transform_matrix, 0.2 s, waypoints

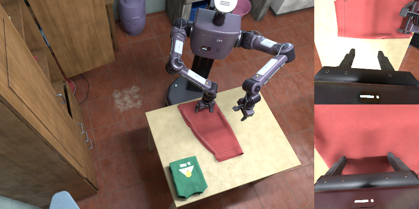R 415 52 797, 2 1 -100, 48 -88 0, 110. L 541 245 1062, 0 -1 -100, -87 -49 0, 60. Base. Camera 1326 -159 2505, -46 -7 -89, -21 98 3
right matrix: 0.876 0.482 0.022 0.415 0.482 -0.876 0.011 0.052 0.025 0.001 -1.000 0.797; gripper: 0.110
left matrix: 0.487 -0.873 0.003 0.541 -0.873 -0.487 -0.006 0.245 0.007 0.000 -1.000 1.062; gripper: 0.060
base: 0.000 0.000 0.000

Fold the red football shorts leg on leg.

right matrix: 0.871 0.490 0.032 0.416 0.489 -0.872 0.016 0.051 0.035 0.002 -0.999 0.820; gripper: 0.107
left matrix: 0.488 -0.873 0.003 0.541 -0.873 -0.488 -0.005 0.245 0.006 0.000 -1.000 1.062
